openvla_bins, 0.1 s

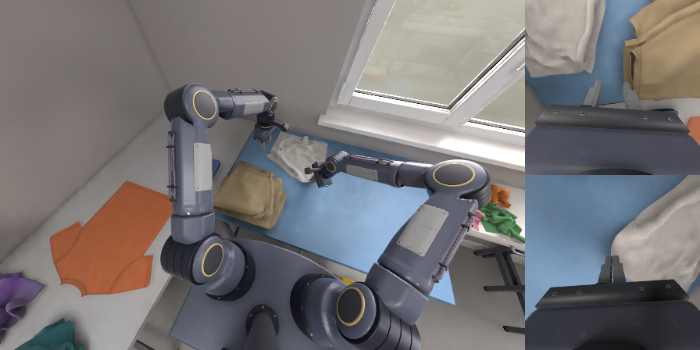R 245 29 858, -16 34 93, -20 -93 31, 2. L 13 -137 820, 1 56 83, -57 68 -46, 38. Base. Camera 1556, 0 -56 -83

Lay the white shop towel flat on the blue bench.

128 128 128 128 128 128 3 129 126 133 129 134 140 88 128 128 128
